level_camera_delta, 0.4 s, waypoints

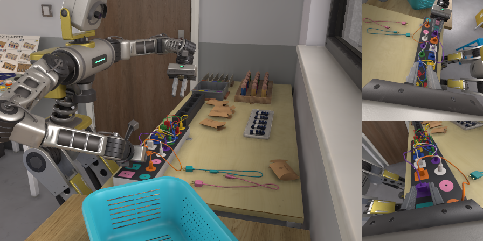R -143 516 1072, 22 51 83, 97 0 -26, 33. L -12 370 1327, -18 74 -64, -96 0 26, 22. Base. Camera 1320, 0 34 94, 100 0 0

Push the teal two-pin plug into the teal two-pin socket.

R499495496499500501499 L500501500498500500500 B500500500
